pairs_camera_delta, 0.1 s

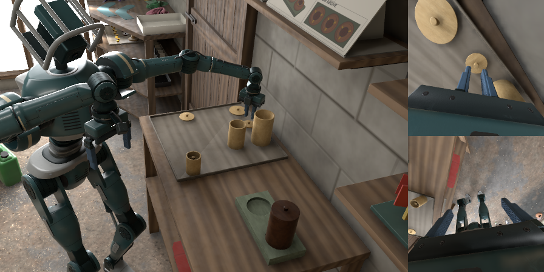R -258 50 1057, -4 81 58, -61 44 -66, 110. L 215 -99 1797, -5 81 59, 82 36 -43, 24. Base. Camera 1024, 4 -81 -58

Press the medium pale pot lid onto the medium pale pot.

R: position x=+0 y=+0 z=+0 | L: position x=+1 y=+8 z=+8 rotation rx=+0.2 ry=+0.1 rz=-0.2 | base forward=+0 left=+0 turn_left=+0.0
